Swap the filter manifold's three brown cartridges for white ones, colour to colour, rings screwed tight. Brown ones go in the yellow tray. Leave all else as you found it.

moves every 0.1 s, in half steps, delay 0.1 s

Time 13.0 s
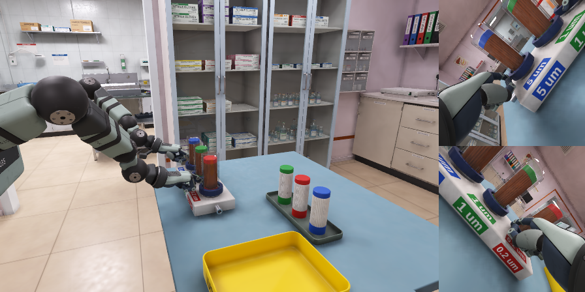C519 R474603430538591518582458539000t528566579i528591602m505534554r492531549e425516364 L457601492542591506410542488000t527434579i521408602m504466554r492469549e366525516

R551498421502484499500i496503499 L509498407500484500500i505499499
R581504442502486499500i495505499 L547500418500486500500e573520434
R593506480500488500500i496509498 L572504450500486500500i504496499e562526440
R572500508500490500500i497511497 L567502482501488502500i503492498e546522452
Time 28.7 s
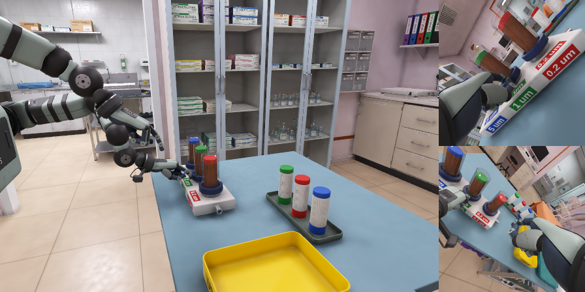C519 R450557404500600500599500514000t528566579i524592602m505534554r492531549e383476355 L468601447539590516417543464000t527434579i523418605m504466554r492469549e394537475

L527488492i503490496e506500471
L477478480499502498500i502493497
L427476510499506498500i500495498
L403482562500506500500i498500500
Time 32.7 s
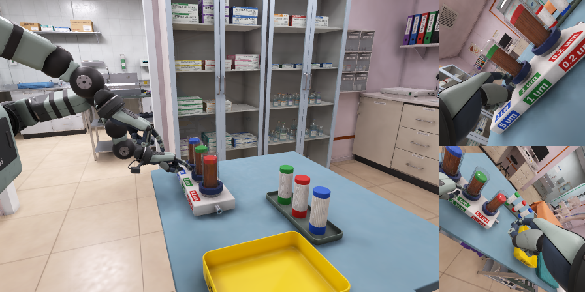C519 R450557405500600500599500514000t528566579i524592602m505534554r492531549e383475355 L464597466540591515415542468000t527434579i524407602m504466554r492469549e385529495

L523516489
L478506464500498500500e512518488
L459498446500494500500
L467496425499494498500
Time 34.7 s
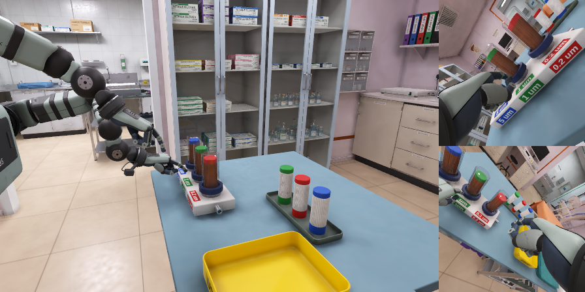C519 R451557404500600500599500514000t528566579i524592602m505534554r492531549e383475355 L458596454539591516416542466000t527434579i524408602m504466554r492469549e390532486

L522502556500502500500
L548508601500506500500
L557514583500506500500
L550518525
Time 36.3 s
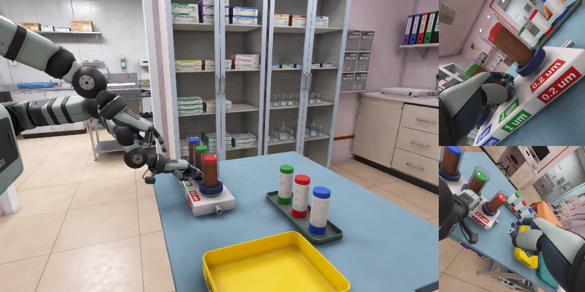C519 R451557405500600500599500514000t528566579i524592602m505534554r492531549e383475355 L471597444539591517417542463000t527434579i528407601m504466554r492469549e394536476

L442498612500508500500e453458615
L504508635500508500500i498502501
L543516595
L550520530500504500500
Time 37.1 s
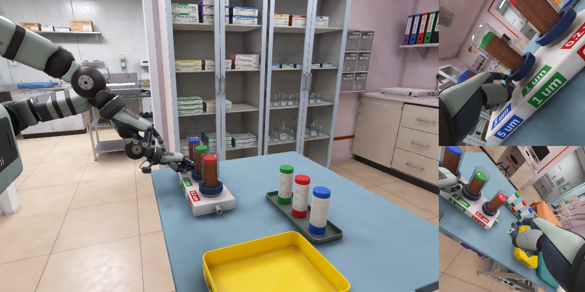C519 R451557404500600500599500514000t528566579i524592602m505534554r492531549e383475355 L465600464540591515415542468000t527434579i521408602m504466554r492469549e388532491

L497498424500496500500i505499499
L520498431500498500500i506498499
L503492461i506494498
L470480497
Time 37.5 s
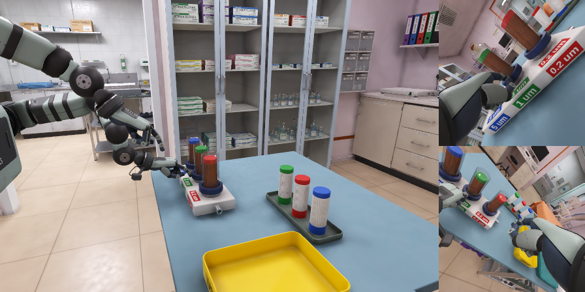C519 R450557404500600500599500514000t528566579i524592602m505534554r492531549e383475355 L465599450539591516416542465000t527434579i524414604m504466554r492469549e392534480

L448460527498504505500i501495498e479444530
L445440544496508511500i499498500e461416549
L446432550495510518500i498500500
L451432550493512523500
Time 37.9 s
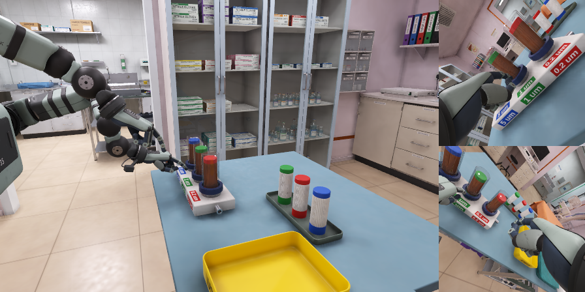C519 R451557404500600500599500514000t528566579i524592602m505534554r492531549e383475355 L455590456535593513413538468000t527434579i525406602m504466554r492469549e385521490

L453432551492514526500
L453432551492516526500
L452430549492516526500
L452430549494516525500
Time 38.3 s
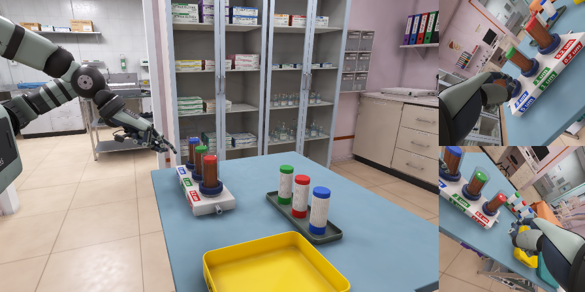C519 R451557405500600500599500514000t528566579i524592602m505534554r492531549e383475355 L445576466519598506405520477000t527434579i524408602m504466554r492469549e369512506

L452432549496514524500e437484543
L456434547494512520500
L462446540494508516500
L470458530498506510500e462476509
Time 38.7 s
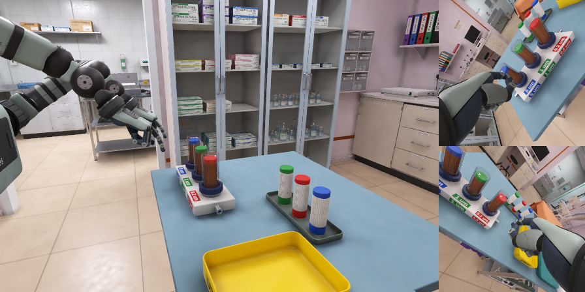C519 R450557405500600500599500514000t528566579i524592602m505534554r492531549e383476355 L435562477504600500401504486000t527434579i524408602m504466554r492469549e356508514

L483476515e478478500
L493490503501500502500
hold
hold
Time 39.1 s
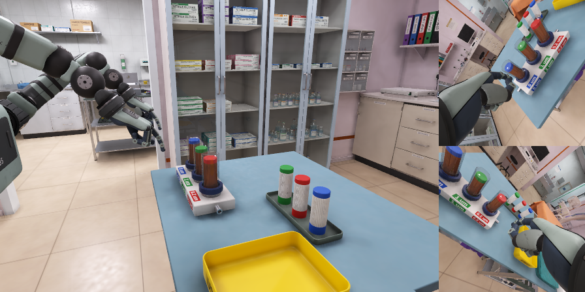C519 R450557405500600500599500514000t528566579i524592602m505534554r492531549e383475355 L431558480500600500401500488000t527434579i524408602m504466554r492469549e353505514

hold
hold
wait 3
L498500496
hold
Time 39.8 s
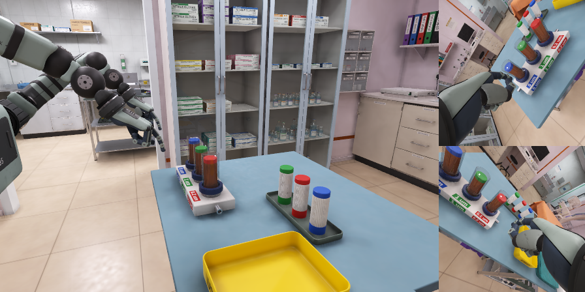C519 R451557405500600500599500514000t528566579i524592602m505534554r492531549e383475355 L432558480500600500401500487000t527434579i524408602m504466554r492469549e353505514

L499498498
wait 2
Lt500501501
Lt499512513i498500501m500501509r500501503
Lt495535525i496502502m500493532r500501522
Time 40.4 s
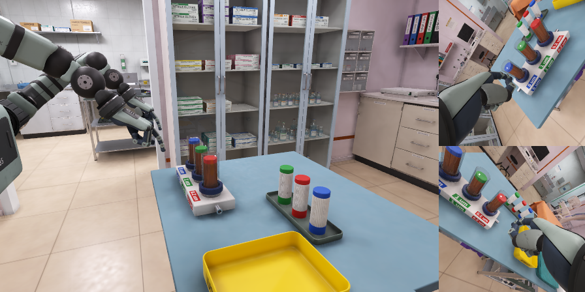C519 R451557405500600500599500514000t528566579i524592602m505534554r492531549e383475355 L432558479500600500401500488000t527435580i524408602m504466554r492469549e353505514

Lt491557525i495503502m499470547r498482546
Lt489557514i496503502m500450541r498452549
Lt489545501i497502501m501450521r498441531
Lt493527496m498470505r499456508
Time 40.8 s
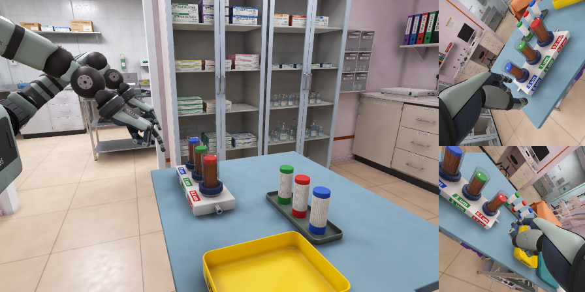C519 R451557405500600500599500514000t528566579i524592602m505534554r492531549e383475355 L432558479500600500401500488057t518491607i519410604m505433605r490442601e353505514

Lm499486499r500482499
Lr500493498
hold
Rt499499501
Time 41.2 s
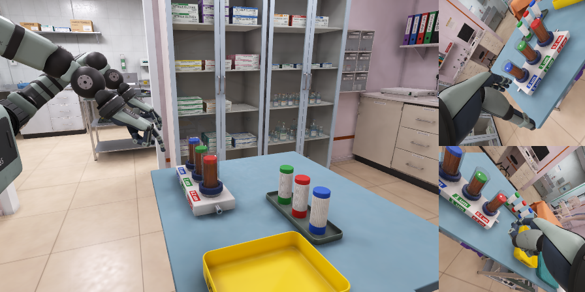C519 R451557405500600500599500514000t528566579i524592602m505534554r492531549e383475355 L432558479500600500401500487081t513510603i517411604m503411605r489411602e353505514

Rt499488512i498499501m500499508r500499503
Rt495466524i496498502m500506530r500498520
Rt490438524i495497502m499530547r498520547
Rt488437513i495497501m498550541r498552549
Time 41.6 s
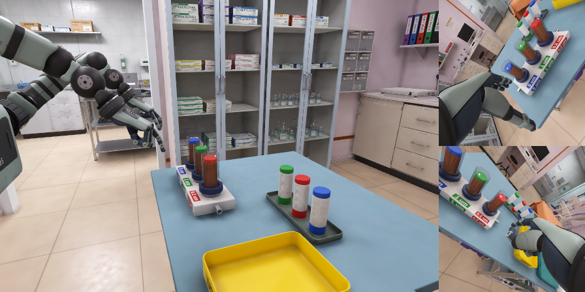C519 R451557405500600500599500514003t526547597i521592603m506533573r492528561e383475355 L432558479500600500401500487081t513511603i517411604m503411605r489410602e353505514

Rt489454502i497498501m497546523r498556532
Rt493476497m501527505r499542507
Rm501515500r500518498
Rr500508498
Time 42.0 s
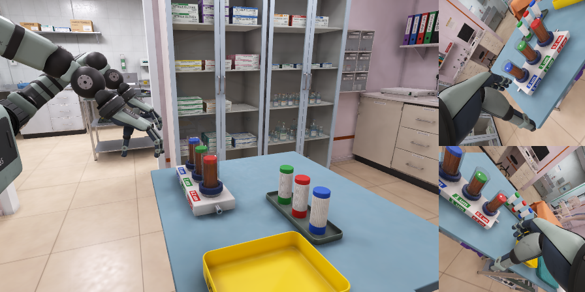C519 R451557405500600500599500514080t513492604i518590604m503583606r489585603e383475355 L432558479500600500401500487081t513511603i517411604m503411605r489410602e353505514

hold
Rr500502500
hold
hold
B503498501
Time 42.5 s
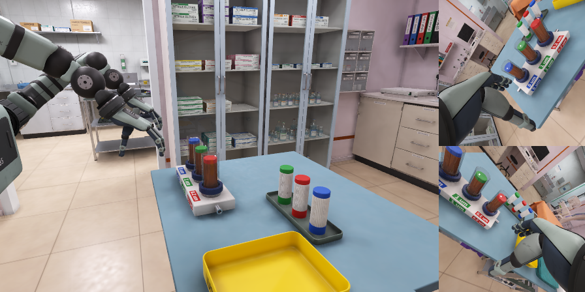C519 R451557405500600500599500514080t513490603i518589604m504589606r490590602e383475355 L432558479500600500401500487081t513511603i517411604m503411605r489410602e353505514

B510495502
B522490505
B533485507
B542481510
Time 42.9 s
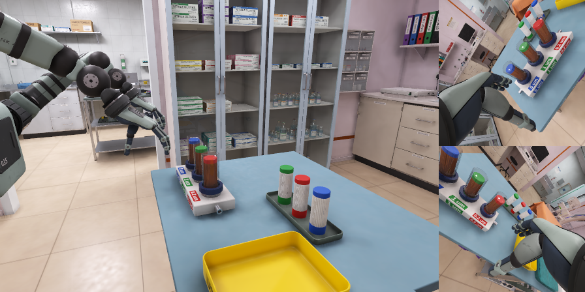C519 R458556406500600500599500516080t513490603i518589604m504589606r490590602e393475355 L439558480501600500401501486081t513511603i517411604m503411605r489410602e361505513

B548479511
B551478512
B551478511
B548479511
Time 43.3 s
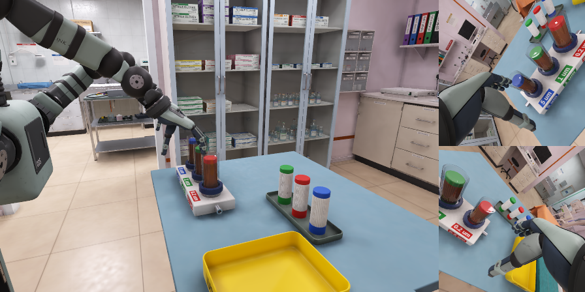C519 R483557408500600500598500519080t513490603i518589604m504589606r490590602e417475356 L460558482500600500401500483081t513511603i517411604m503411605r489410602e380505513

L495496498500500500500 B542482509
L495498498 B534485508
B524489505
B512494503
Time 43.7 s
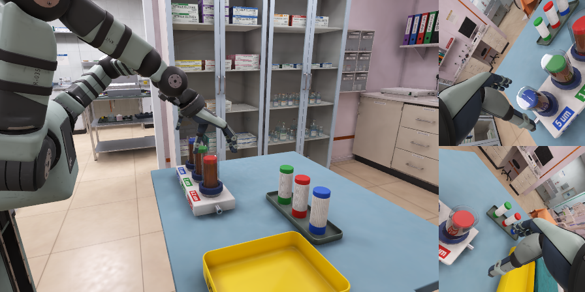C519 R499557411499600500598501521080t513490603i518589604m504589606r490590602e434475356 L475559484500600500402500481081t513511603i517411604m503411605r489410602e394505513

hold
hold
hold
hold
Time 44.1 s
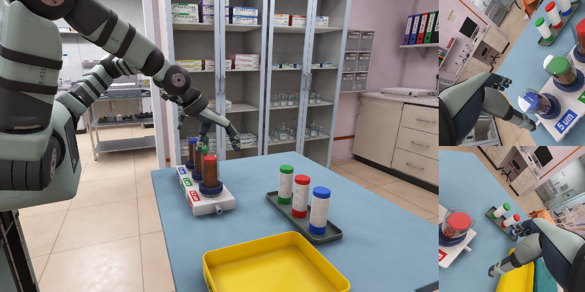C519 R498556411500600500598500521080t513490603i518589604m504589606r490590602e435475356 L474558484500600500402500480081t513511603i517411604m503411605r489410602e394505513

hold
hold
hold
hold
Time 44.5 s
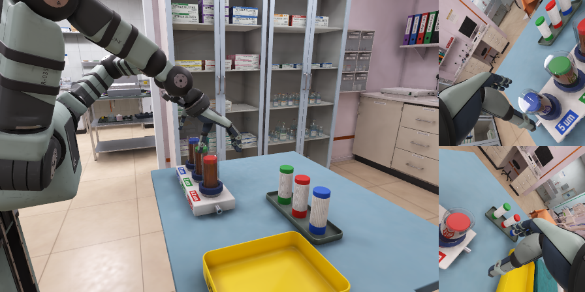C519 R500557411500600500598500521080t513490603i518589604m504589606r490590602e435475357 L475558484500600500402500480081t513511603i517411604m503411605r489410602e395505513

hold
hold
hold
hold
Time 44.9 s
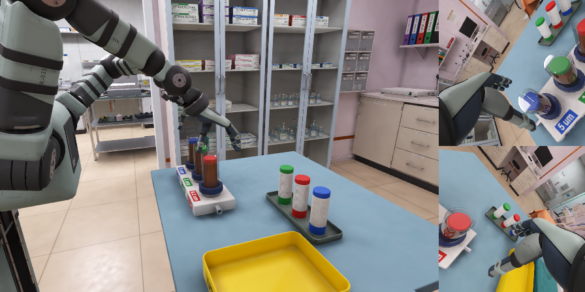C519 R499557411500600500598500521080t513490603i518589604m504589606r490590602e435475357 L475558484500600500402500480081t513511603i517411604m503411605r489410602e394505513

hold
hold
hold
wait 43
L499518494t500499500i500501500m500502500r500502500
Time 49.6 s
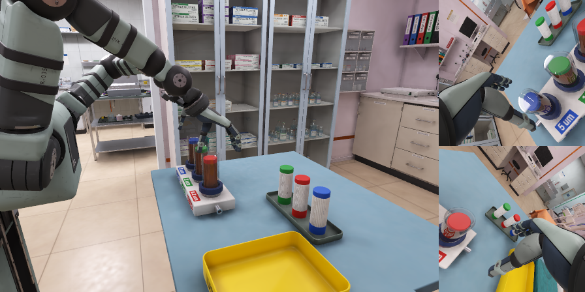C519 R499557411500600500598500521080t513490603i518589604m504589606r490590602e435475357 L475558484500600500402500480081t513511603i517411604m503411605r489410602e394505513

L500538491t500496501i500504501m500505500r500505500
L498550492t499493501i500507501m500508500r500508500
L498550496t499491501i500509501m500510500r500510500
L497548499i500506500m500506500r500506500
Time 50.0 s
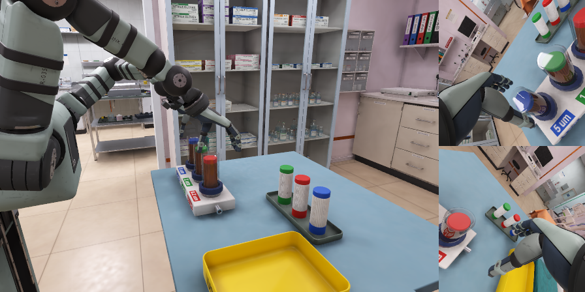C519 R499557411500600500598500521080t513490603i518589604m504589606r490590602e435475357 L476568483500600500402500480073t513504604i517419606m503418605r490418602e397509514

L497542499t500495500i500504500m500505500r500506500
L498524496t500495500i500504500m500505500r500504500
Lt500498500i500501500m500501500
L499498498t500492500i500504500m500502500r500502500
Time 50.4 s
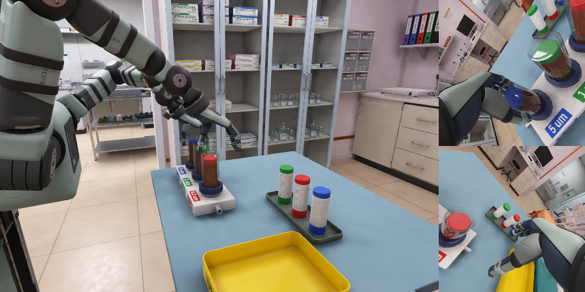C519 R499557411500600500598500521080t513490603i518589604m504589606r490590602e435475357 L476574483500600500402500480061t512498605i517424606m503424605r490424602e398511515

Lt500499500i500501500
Lt500496500i500504500m500505500r500505500
Lt500496500i500506500m500508500r500505500
Li500509500m500505500r500505500
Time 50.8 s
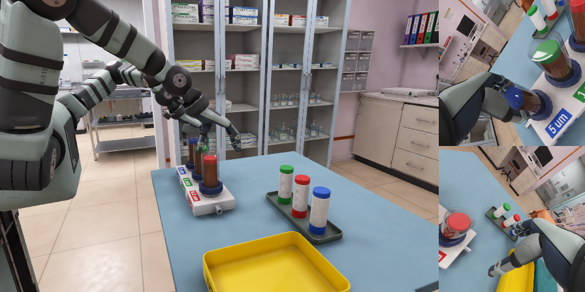C519 R499557411500600500598500521080t513490603i518589604m504589606r490590602e435475357 L476574483500600500402500480053t512494605i517428605m504428605r490428602e398511515

Lt500496500i500504500m500505500r500505500
Lt500494500i500501500m500501500r500504500
Lt501482498i500507499m500504499
Lt502472495i500514499m500507499
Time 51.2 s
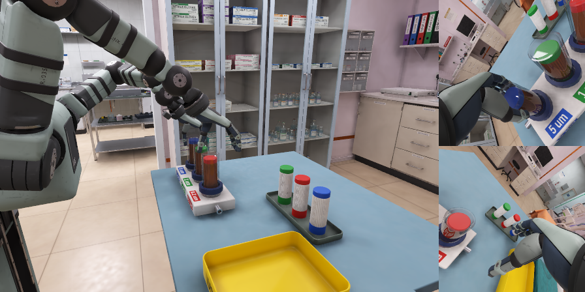C519 R499557411500600500598500521080t513490603i518589604m504589606r490590602e435475357 L476574483500600500402500480049t512492605i517429605m503430605r490433602e398511515

Lt502471494i500516498m500508498
L497488499t502471493i500518497m500511498r500502500
L497480499t502472494i499519497m500512498r500503500
L499482498
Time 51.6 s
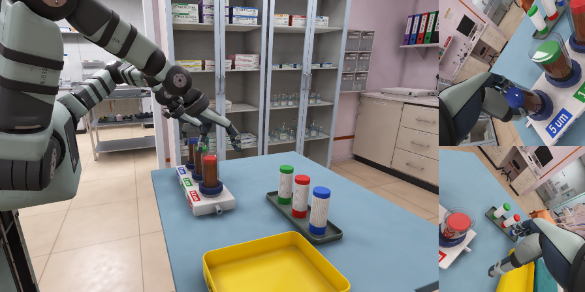C519 R499557411500600500598500521080t513490603i518589604m504589606r490590602e435475357 L476572483500600500402500480047t512490604i518429605m503430605r490435602e397510515

hold
hold
hold
hold
hold
L497498499
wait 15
Lt501471493m501511498
hold
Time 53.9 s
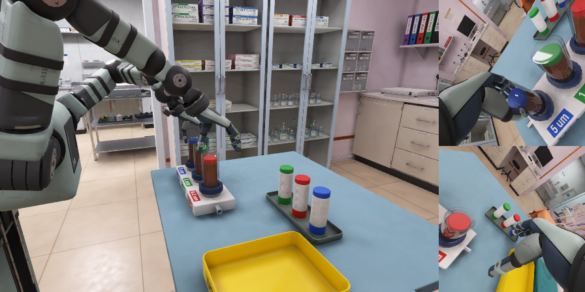C519 R499557411500600500598500521080t513490603i518589604m504589606r490590602e435475357 L476571483500600500402500480047t513490605i517430605m503430605r490436602e397510515

hold
hold
R496500502t500502501i500498501 L497492499
R490500525500494500500t500508501i500493501m500496499r500496500 L497466499
R482502551500488500500t500512501i500490501m500493499r500492500 L499436498e493480490
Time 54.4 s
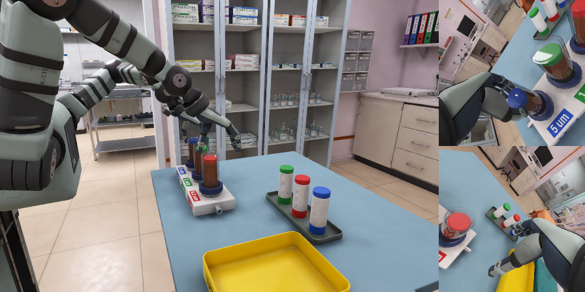C519 R499557412500600500598500522080t513490604i518588605m504589606r490590602e435475358 L475570483500600500402500480047t512490605i517430605m503430605r490436602e396509514

R473504575500482500500t500512501i500489501m500490500r500490500 L499408498e490466483
R468506591500474500500i500490500m500490500r500490500 L500394500e482446471
R464506597500468500500i500496500m500494500r500490500 L500394500e480442463
R465506594502466499500t500502499i500497500m500495500r500495500 L504406503e483446459
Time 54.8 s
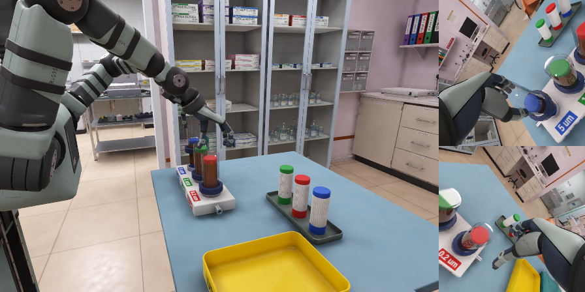C519 R494558428500600499593501537060t513504607i517574606m504578605r490578602e437476368 L476551483500600500402500480047t512490605i517430605m503430605r490436602e393499509

R468506591502466499500t500502498m500496500r500496500 L522428523e500464467
R471506587500464500500t500504500i500493500m500495500 L546452547502500499500
R471508587500464500500t500497499i500500499m500499500r500499500 L565478567
R471508589500464500500t500500499i500501499m500499500 L574492578
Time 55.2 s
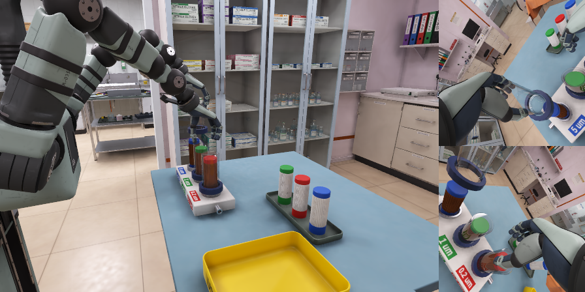C519 R487560448500600499580500559052t513507605i517570606m504573605r490573602e439479378 L482538490500600500402500481047t512490605i517430605m503430605r490436602e396494503

R468506591502466499500i500503500 L577498578
R466504591502466499500t500501500 L574498576502502499500
R464504592503468501500 L561496564
R468506591501472502500 L547496548
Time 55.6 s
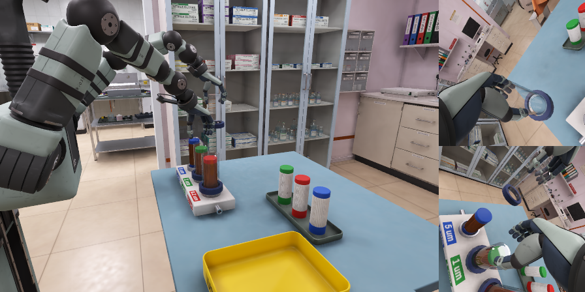C519 R481561468500600500563500578054t513506604i518573605m504573605r490573602e441485389 L499538507499600500402499482047t512490605i517430605m503430605r490436602e410498496

R472504575500478500500 L525496526
R478502557502486499500
R485500529502494499500 L496496497
hold
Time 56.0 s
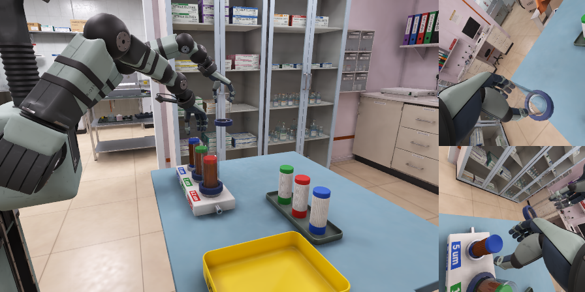C519 R476563484500600500551500586054t513506604i517573606m504573605r490573602e440490398 L504538512500600500402500482047t512490605i517430605m503430605r490436602e414500493

hold
R502498495
hold
hold
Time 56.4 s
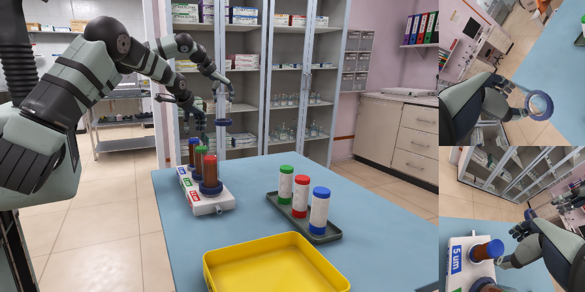C519 R476563484500600500551500586054t513506604i517573606m504573605r490573602e440490398 L504538512500600500402500482047t512490605i517430605m503430605r490436602e414500493

hold
hold
L497496495
R499496494 L497498493
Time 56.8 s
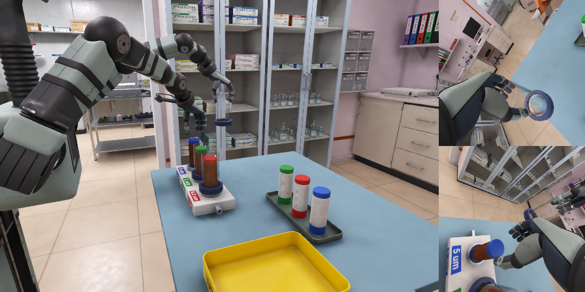C519 R475563484500600500551500586054t513506604i517573606m504573605r490573602e440490398 L504538512500600500402500482047t512490605i517430605m503430605r490436602e414500493

hold
hold
hold
hold
R499516498
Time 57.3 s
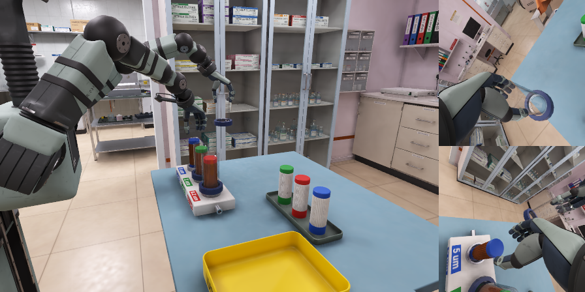C519 R476562484500600500551500586054t513506604i517573606m504573605r490573602e440490397 L503538511500600500402500482047t512490605i517430605m503430605r490436602e414500493

R499532498t500502500i500499500m500498500r500498500
R498542496t500505500i500496500m500495500r500495500
R498542496e524522509
R498540496t500504500i500496500m500496500r500496500e529526506
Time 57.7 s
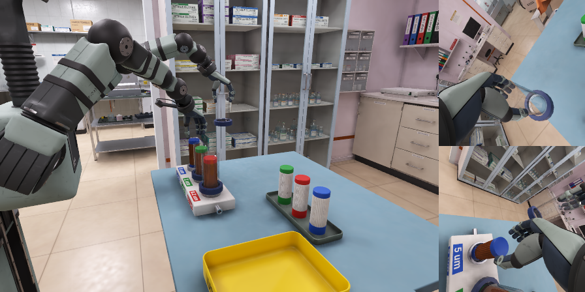C519 R476569484500600500551500586049t513508604i517571606m504570605r490570602e443493399 L503538511500600500402500482047t512490605i517430605m503430605r490436602e414500493

R498534496t500504500i500499500m500499500e525522506
R499520498t500513498i500494499m500497499
Rt500501500i500499500m500499500
Ri500499500
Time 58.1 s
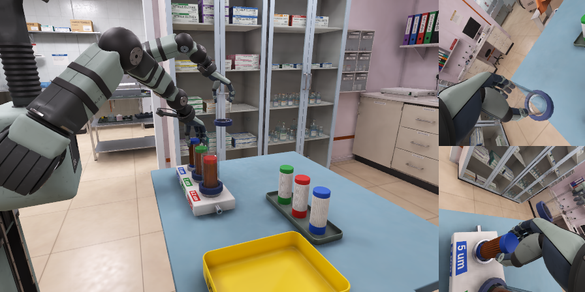C519 R476575484500600500551500586037t513516604i517566605m504566605r490568602e446495400 L504538511500600500402500482047t512490605i517430605m503430605r490436602e414500493

Rt500497501m500499501r500498500
R498498496t500499500m500496500r500495500
Rm500495500r500495500
Rm500495500r500495500
